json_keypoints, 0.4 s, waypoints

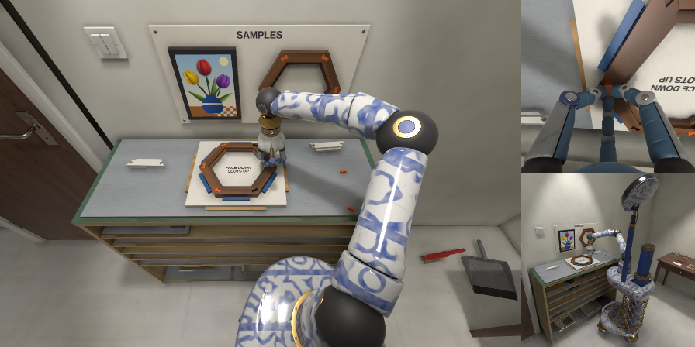R 542 110 65, 4 -7 -100, 49 87 -4, 5, tips 0 -10 146, 10 6 146, -9 5 146. Base. Head 0 52. Camera 15 151 662, 62 0 -78, 0 -100 0
{"arm": {"points": [537.1, 118.1, 184.5, 535.4, 99.3, 65.4, 547.9, 121.3, 64.4], "thumb": [0.0, -10.3, 146.3], "index": [9.9, 5.6, 146.0], "middle": [-9.0, 5.0, 145.6]}, "base": [0.0, 0.0, 0.000], "head": [-0.001, 0.900]}

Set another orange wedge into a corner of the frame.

{"arm": {"points": [545.8, 109.5, 182.3, 538.5, 99.9, 62.5, 548.4, 117.3, 62.2], "thumb": [0.0, -3.9, 142.9], "index": [3.4, -0.9, 141.4], "middle": [-4.0, 1.6, 142.1]}, "base": [0.0, 0.1, 0.000], "head": [-0.003, 0.900]}
